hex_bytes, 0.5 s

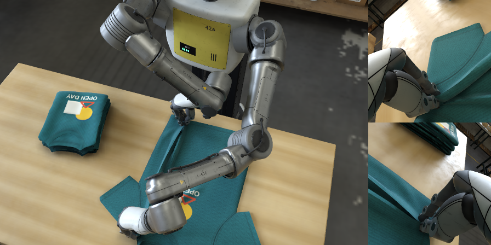R -5 1091 819, 0 100 0, -95 0 31, 0, tips 17 40 134, 25 52 135, 3 51 135, -11 50 131. L -136 1091 427, 0 100 0, 95 0 -32, 0, tips 17 -42 135, 25 -55 136, 8 -54 136, -11 -51 131. Base. Camera 1908, 0 80 60, 100 0 0

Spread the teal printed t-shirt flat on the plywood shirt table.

807800677800800800FF67FC80C8068008008008008008008008008007F280167F800800800FFF800800800800800800800800800800800800800800800
